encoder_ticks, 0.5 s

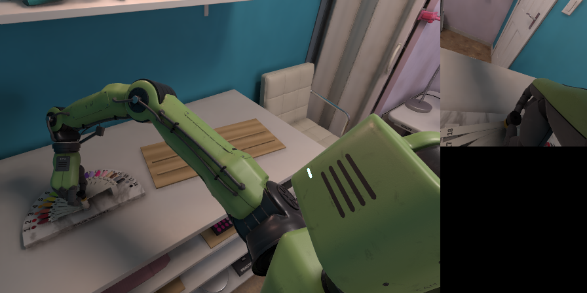R joints -49 126 58 79 61, 472 -480 70, 0 0 -100, 20 98 0, 9, tips 18 29 107, 18 63 108, 6 44 64, -10 42 57. Torso joints 557. Base. Camera 254 72 659, -25 -73 -64, -95 29 4
1490,3481,2712,2941,2746,9,18,29,107,18,63,108,6,44,64,-10,42,57,557,0,0,2048

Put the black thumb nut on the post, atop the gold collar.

1489,3481,2715,2938,2746,19,17,24,107,17,70,107,6,45,70,-10,41,64,557,0,0,2048
